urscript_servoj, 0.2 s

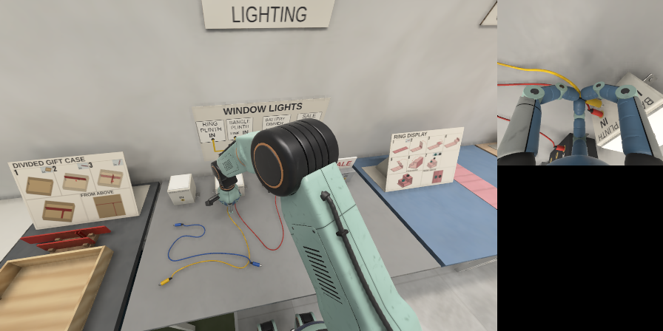R joints -23 36 94 -7 40 27, 493 209 57, 6 -1 -100, 100 2 6, 4, tips 0 -10 132, 9 4 132, -9 4 132. Torso joints 270. Base. Head -9 43. Camera 55 197 704, 72 -12 -68, -16 -99 0
servoj([-0.3984, 0.6338, 1.6382, -0.1298, 0.6908, 0.4737])
rq_move(248)
set_thumb([0.000, -0.010, 0.132])
set_index([0.009, 0.004, 0.132])
set_middle([-0.009, 0.004, 0.132])
set_torso([0.270])
set_base([0.000, 0.000, 0.0000])
set_head([-0.1626, 0.7494])

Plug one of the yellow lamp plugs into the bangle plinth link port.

servoj([-0.4265, 0.7152, 1.5407, -0.1302, 0.7020, 0.4992])
rq_move(255)
set_thumb([0.000, -0.009, 0.131])
set_index([0.005, 0.003, 0.130])
set_middle([-0.004, 0.002, 0.130])
set_head([-0.1642, 0.7484])
